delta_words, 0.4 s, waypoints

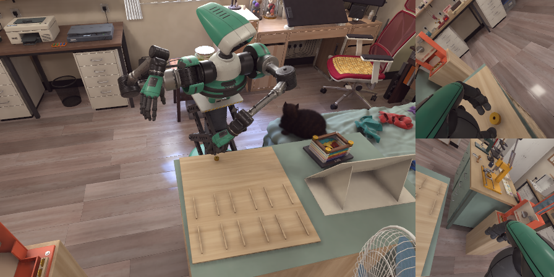R -204 617 882, 0 100 0, -27 0 -96, 96, tips 15 -12 123, 21 106 124, 4 106 125, -13 107 122, -28 104 102. L 55 861 888, 1 100 1, 99 -2 15, 29, tips 15 -25 124, 23 -69 125, 6 -69 125, -10 -40 66, -21 -39 59. Base. Camera 925, 0 66 75, 100 0 0

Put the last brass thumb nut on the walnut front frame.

R right 1 up 1t500500500 L left 12 down 15 near 3 ccw 1 tipleft 1 open 1t500500500i500500500m500500500r500500499l501500500 B500500500
